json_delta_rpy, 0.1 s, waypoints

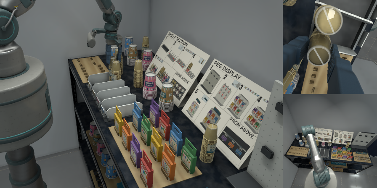R 527 286 141, -10 -1 -99, -99 -2 10, 42. Base. Camera 149 -1048 746, 34 79 -51, 92 -38 2

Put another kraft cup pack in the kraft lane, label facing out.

{"arm": {"position": {"x": 1.4, "y": -0.3, "z": -3.5}, "rotation": {"roll": 0.1, "pitch": -0.2, "yaw": 0.5}, "grip": 0.44}, "base": {"forward": 0.3, "left": -0.7, "turn_left": 0.0}}
